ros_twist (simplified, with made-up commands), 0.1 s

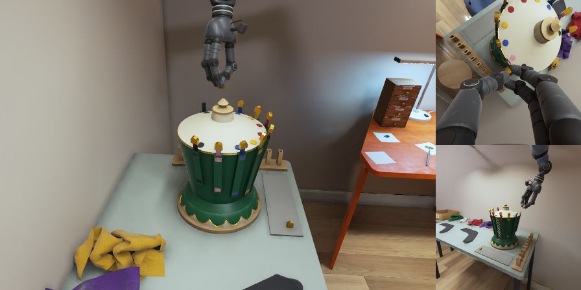R 873 -70 334, -23 31 -92, 14 95 29, 0, tips 0 -7 175, 15 12 179, -15 1 174. Base. Camera 371 604 619, 51 -68 -52, -79 -61 3

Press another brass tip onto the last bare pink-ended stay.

twist: {linear: {x: 0.008, y: 0.015, z: -0.039}, angular: {x: 0.00, y: 0.00, z: 0.00}}
gripper: {position: 0.000}
thumb: {thumb_x: 0.000, thumb_y: 0.000, thumb_z: 0.000}
index: {index_x: 0.000, index_y: 0.000, index_z: 0.000}
middle: {middle_x: 0.000, middle_y: 0.000, middle_z: 0.000}
cmd_vel: {linear: {x: 0.000, y: 0.000}, angular: {z: 0.00}}
